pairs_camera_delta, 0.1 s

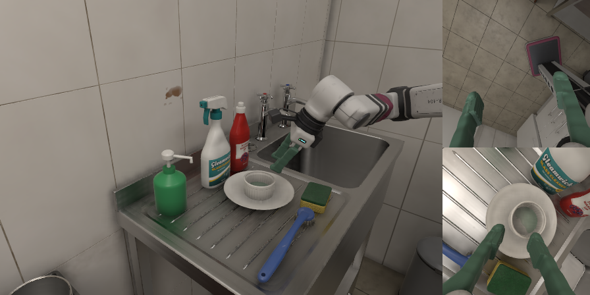R 144 33 759, -42 69 58, 21 -55 81, 35. L 330 142 6, -1 90 44, -10 -44 89, 100. Camera 499, 1 -90 -44

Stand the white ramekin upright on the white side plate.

R: position x=+5 y=-11 z=-7 rotation rx=-0.3 ry=+0.0 rz=-0.2 grip=+40 | L: position x=+0 y=+0 z=+0
